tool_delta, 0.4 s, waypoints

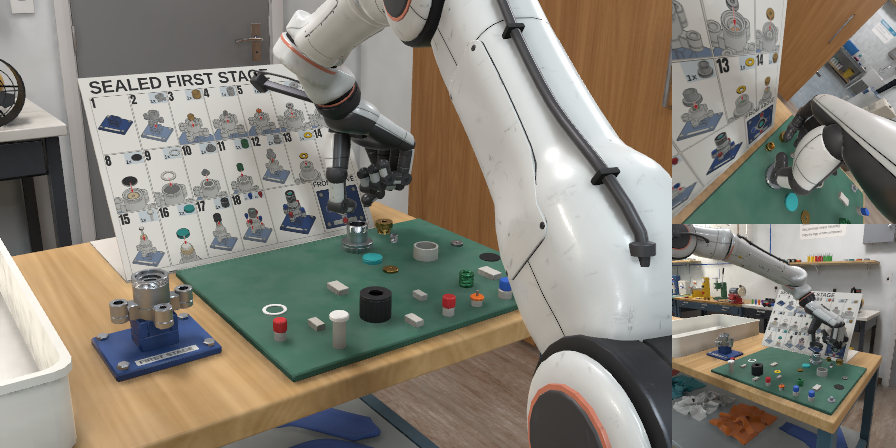R 36 349 1089, -1 100 -1, 63 1 77, 12, tips 24 43 154, 25 91 156, 9 62 106, -14 57 94, -31 55 84. Base. Camera 406, 0 32 95, 100 0 0

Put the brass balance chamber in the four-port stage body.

R501512526498501501500t500499500i499500500m500500500r500500500l500500500 B500500500
